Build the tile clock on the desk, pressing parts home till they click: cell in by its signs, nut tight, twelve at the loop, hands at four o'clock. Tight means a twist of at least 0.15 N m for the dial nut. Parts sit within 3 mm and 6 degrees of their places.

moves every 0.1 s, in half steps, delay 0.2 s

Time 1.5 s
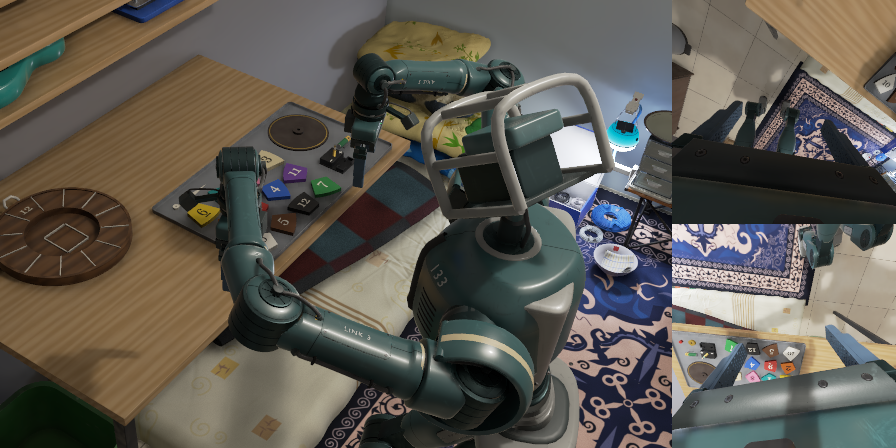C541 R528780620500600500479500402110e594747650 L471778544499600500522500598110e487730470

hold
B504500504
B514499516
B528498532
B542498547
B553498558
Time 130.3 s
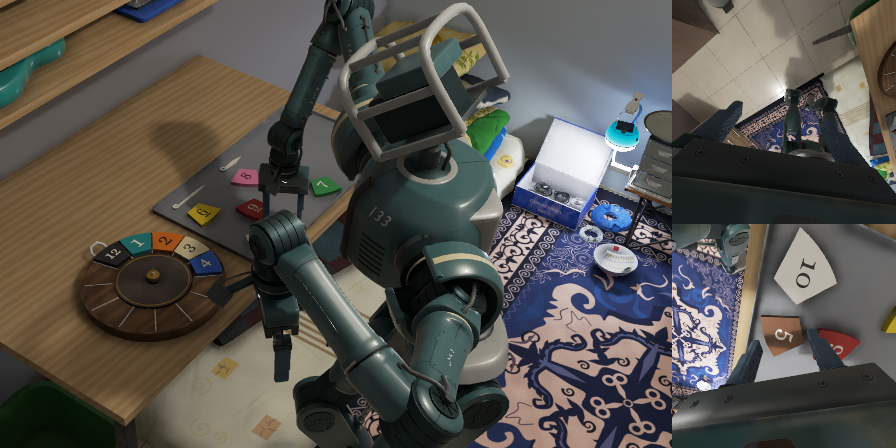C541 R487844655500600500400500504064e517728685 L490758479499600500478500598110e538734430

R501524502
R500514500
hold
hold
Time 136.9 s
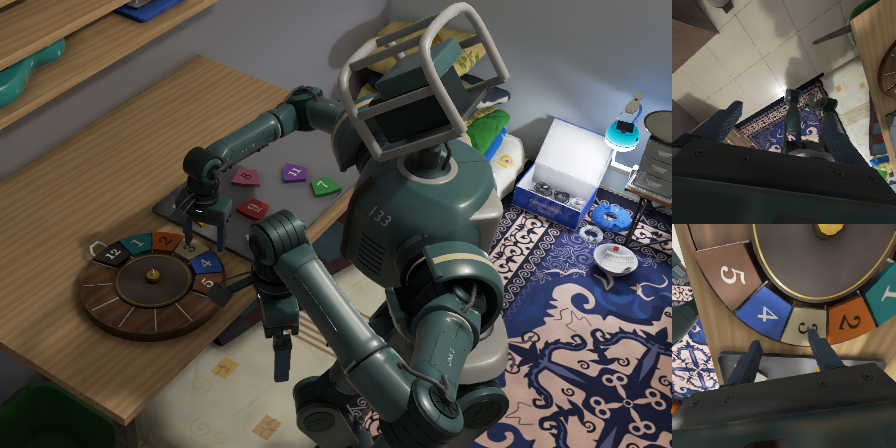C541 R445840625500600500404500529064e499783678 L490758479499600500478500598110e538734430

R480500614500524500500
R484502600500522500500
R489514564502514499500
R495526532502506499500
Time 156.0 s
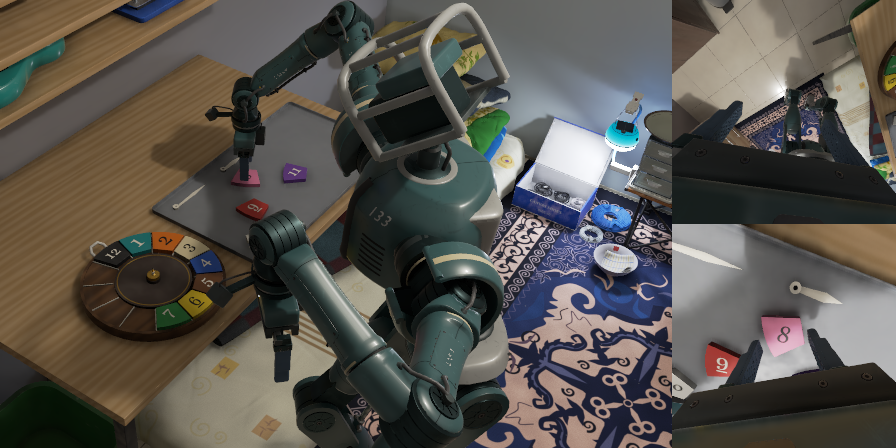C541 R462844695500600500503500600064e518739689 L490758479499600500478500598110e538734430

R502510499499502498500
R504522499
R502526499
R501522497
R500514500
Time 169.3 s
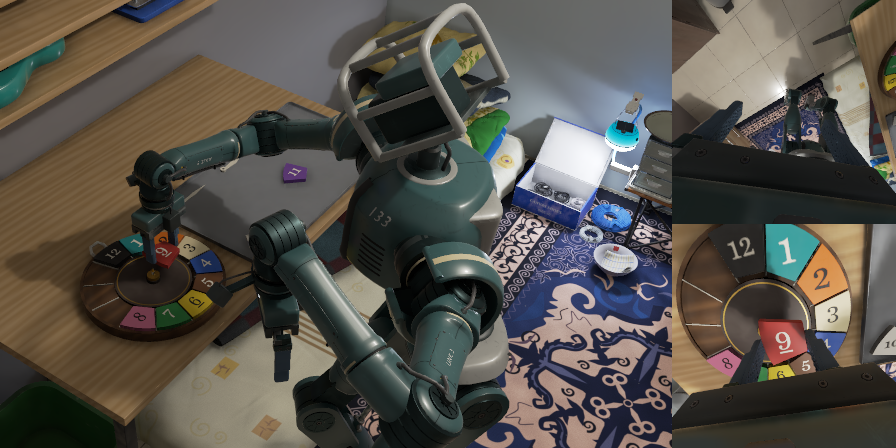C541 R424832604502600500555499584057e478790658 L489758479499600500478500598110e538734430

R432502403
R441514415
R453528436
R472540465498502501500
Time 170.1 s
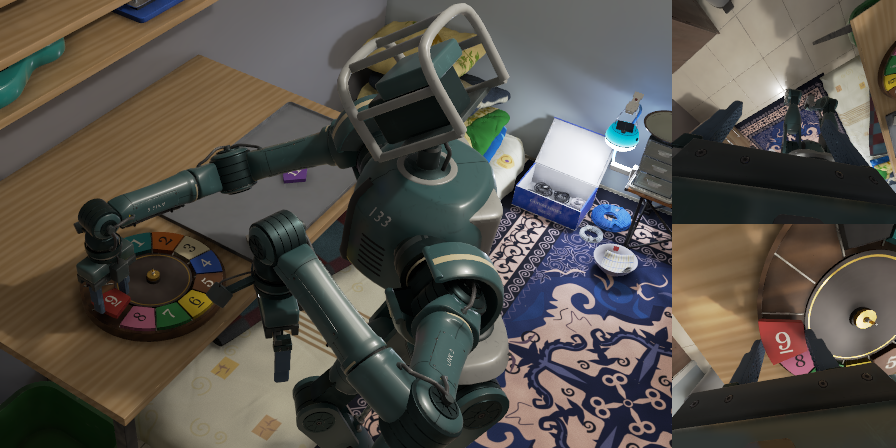C541 R405839576502600500556499583057e462789623 L489758479499600500478500598110e538734430

hold
hold
R502510499
R501522497
R502526499498498501500
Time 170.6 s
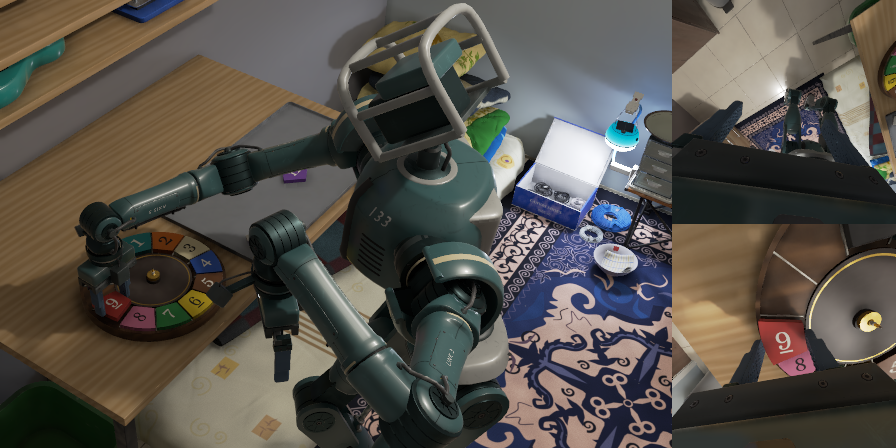C541 R405841576502600500556499583057e462790624 L489758479499600500478500598110e538734430

R500522500
R501518502
R501524502
hold
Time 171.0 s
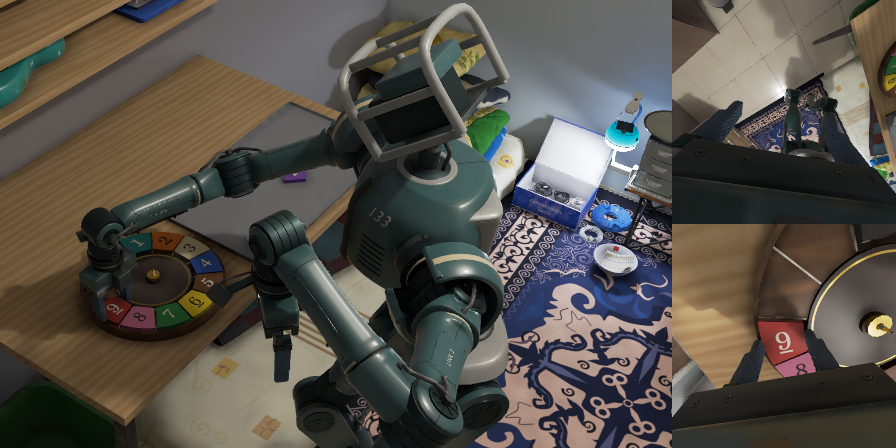C541 R405845576501600499556500583057e463791623 L489758479499600500478500598110e538734430

hold
hold
R503510501
R500502500502500499510
R500500500501500497507
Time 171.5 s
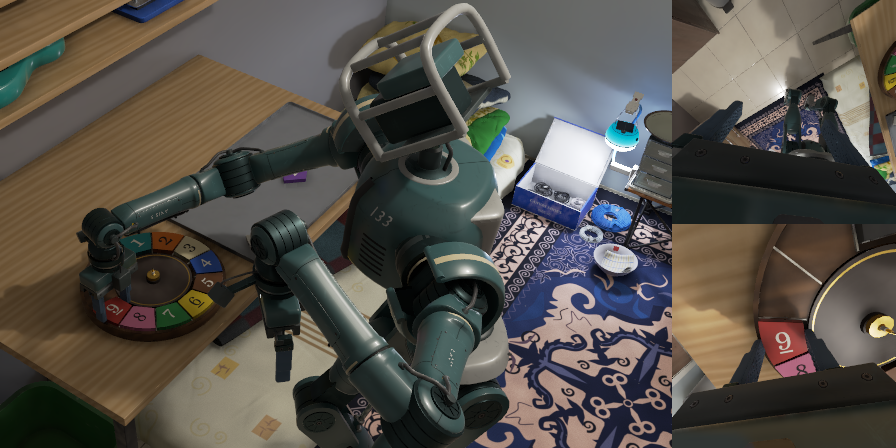C541 R405845576501600499556500583057e463791623 L490758479499600500478500598110e538734430

R500496500
hold
R500498500
hold
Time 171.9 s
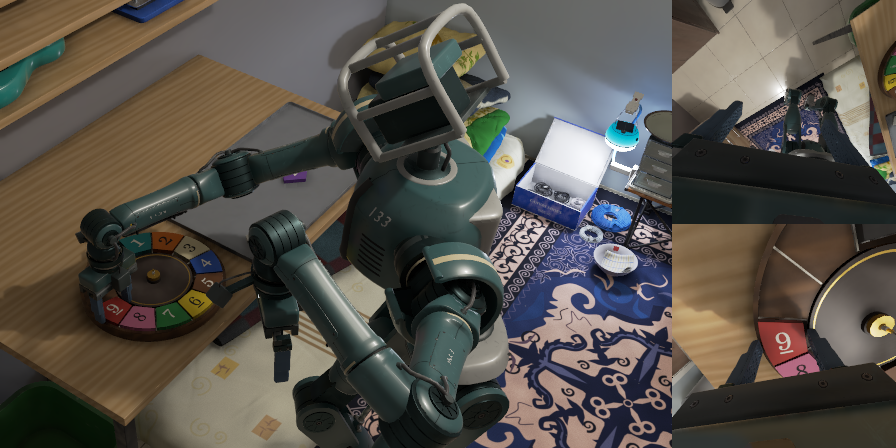C541 R405845576502600500556499583064e463791623 L490758479499600500478500598110e538734430

hold
R500478500
R503458503
R519446516501504502500
R537452531500508500500
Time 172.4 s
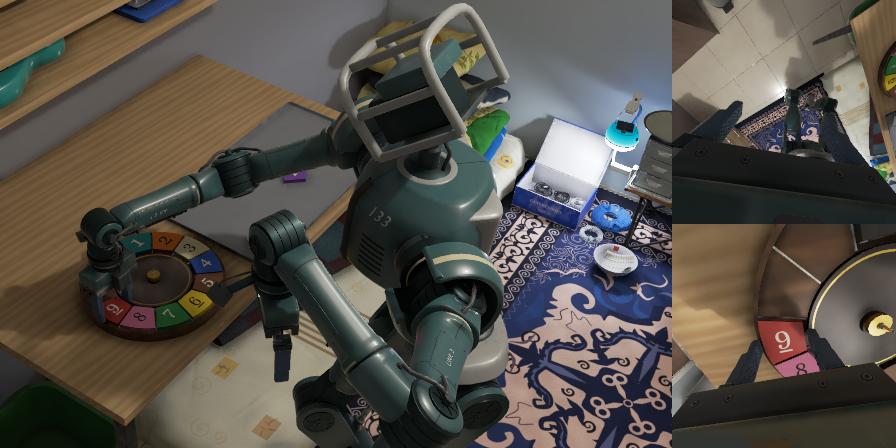C541 R405844576502600500556499583064e463790623 L489758479499600500478500598110e538734430

R563470554500514500500
R585490573499518498500
R596498582499518498500
R597500584499518498500e568516603
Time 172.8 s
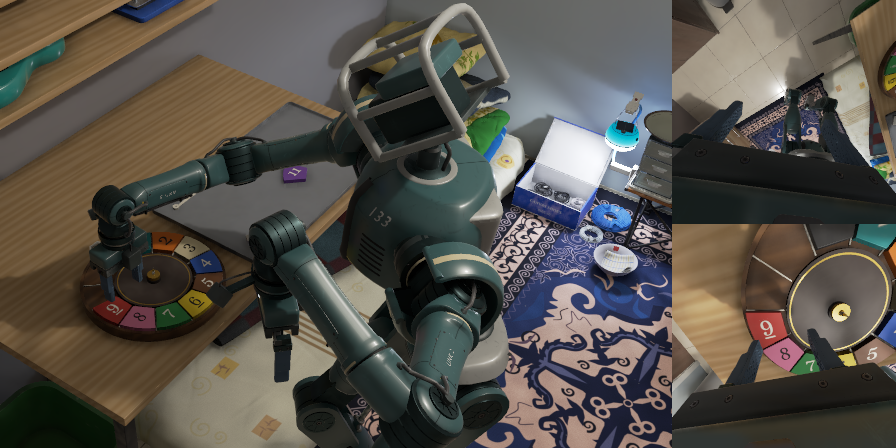C541 R412834582501600500560500580064e465790634 L489758479499600500478500598110e538734430

R599502583499520498500
R597502584500520500500
R597500584500520500500
R597500584501520497500
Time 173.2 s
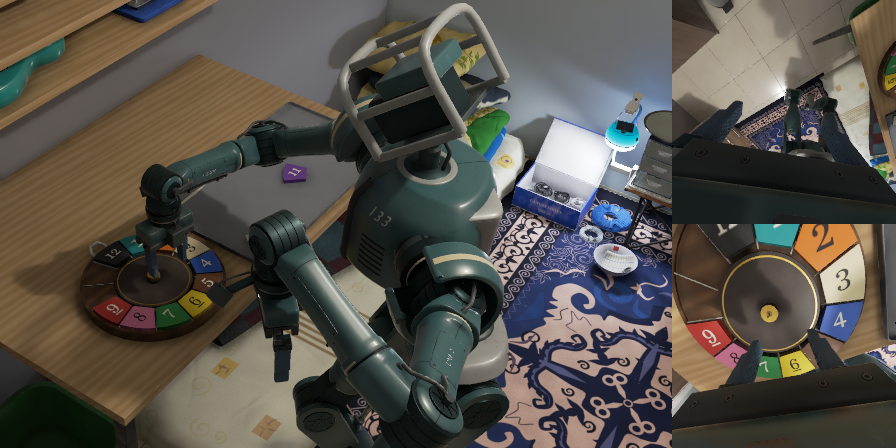C541 R430833598501600499569500572064e479794657 L489758479499600500478500598110e538734430

R597502584501520497500
R597502584499520498500
R591500579499518498500
R585498573499516498500
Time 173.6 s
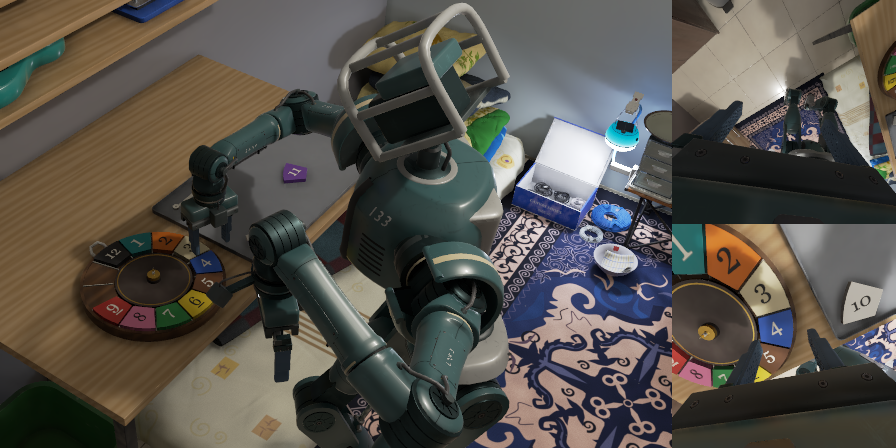C541 R453834617500600500580500560064e497784677 L489758479499600500478500598110e538734430

R574512562500514500500
R563528554500512500500e529382502
R538542535500508500500
R514548514
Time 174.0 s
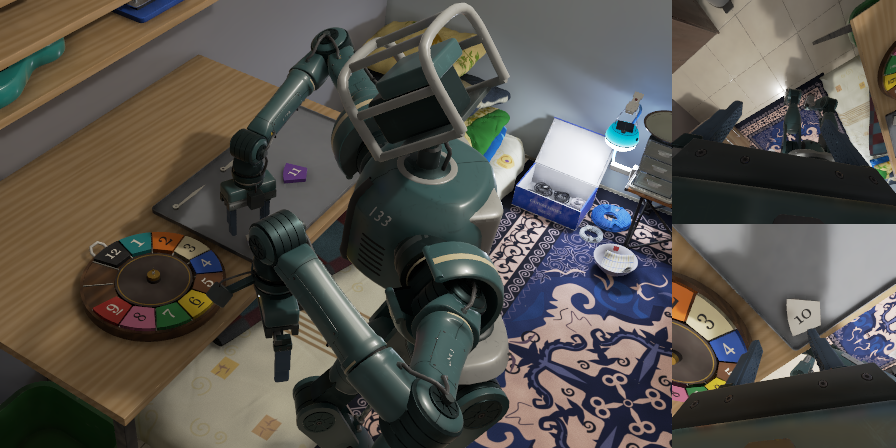C541 R470834632500600500587500550064e511751689 L490758479499600500478500598110e538734430

R503540503
R500522500
R500508500
hold
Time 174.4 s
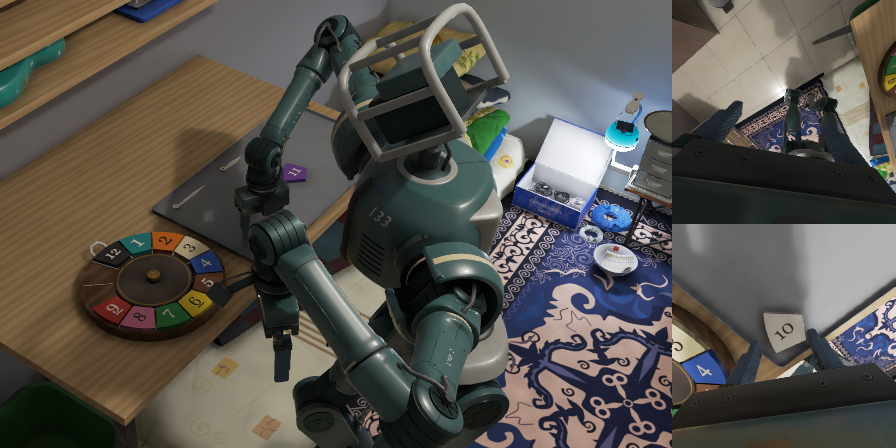C541 R475843637500600500588500547064e512749689 L489758479499600500478500598110e538734430

hold
R501510504499500498500
R502522506
R501526504
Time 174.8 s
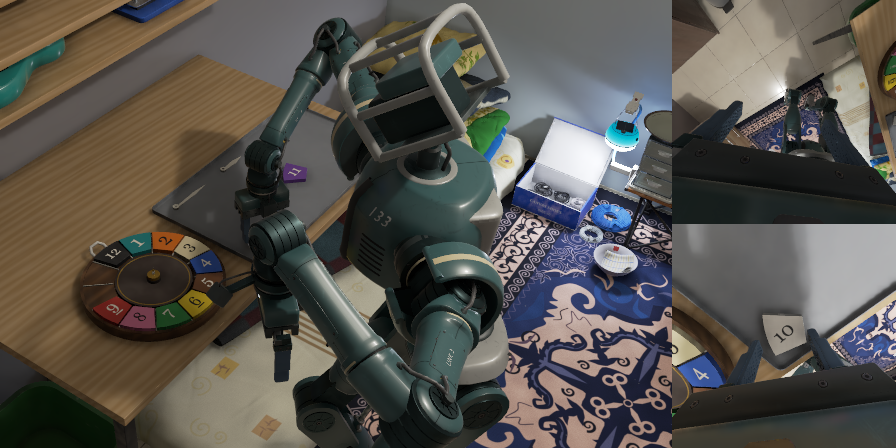C541 R475844637500600500588500547064e512750689 L489758479499600500478500598110e538734430

R500522500
R500514500
hold
hold
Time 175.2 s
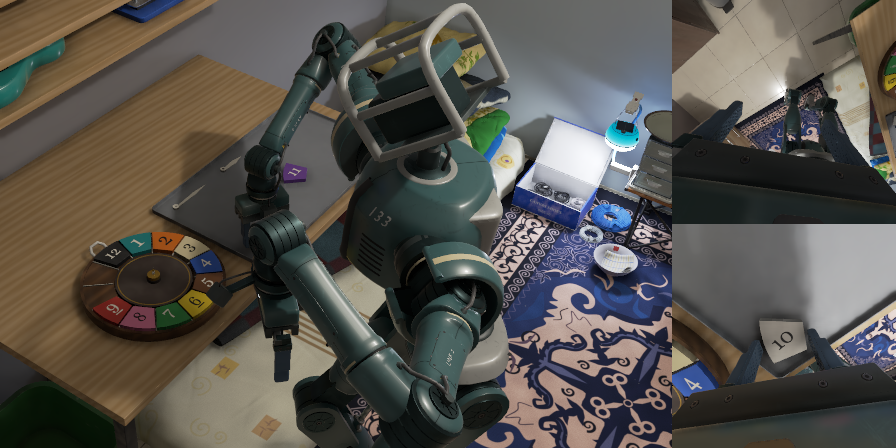C541 R476848637501600500588500547064e512753689 L489758479499600500478500598110e538734430

R500500500500500500460
R500500500500500500460
R500500500500500500460
R500500500500500500490
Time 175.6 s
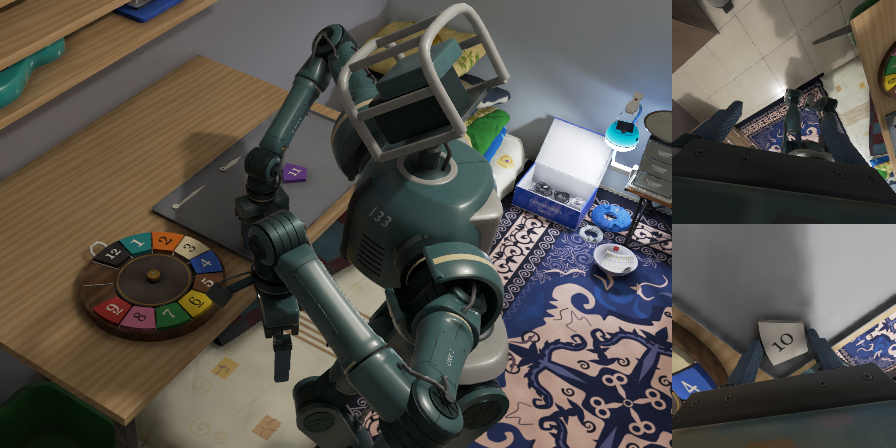C541 R476850637501600500588500547063e512753689 L490758479499600500478500598110e538734430

R500500500500500500490
R500500500500500500490
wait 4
R500476500
R497452497
R486432490
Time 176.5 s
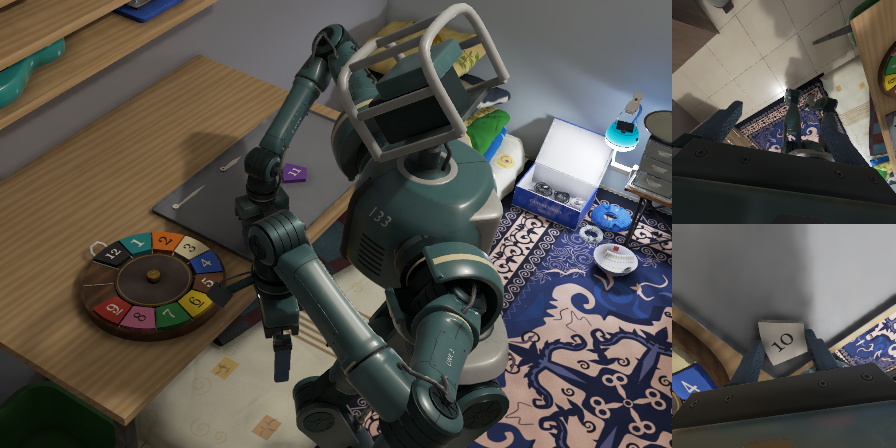C541 R476849637501600500588500547057e512754689 L489758479499600500478500598110e538734430

R470428483
R448440468
R423460454
R403482440500502500500e439664467
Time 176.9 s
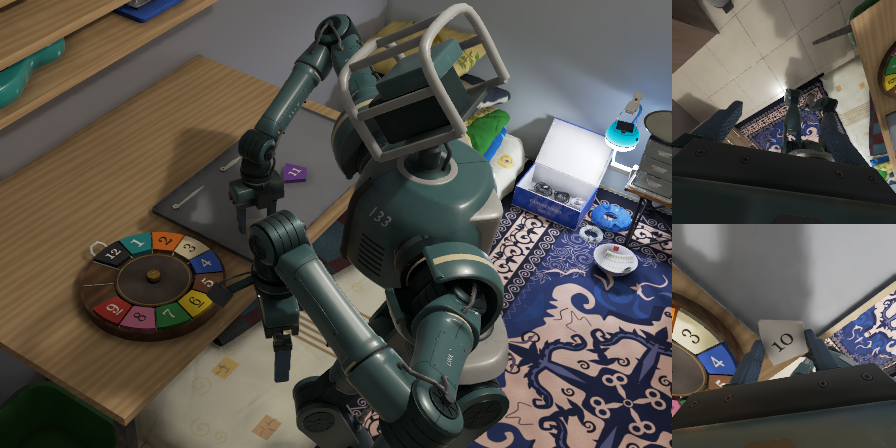C541 R473837636500600500588500547057e513747689 L490758479499600500478500598110e538734430

R392496433e415656438
R386500429502502499500
R386502429
R386502429501502502500
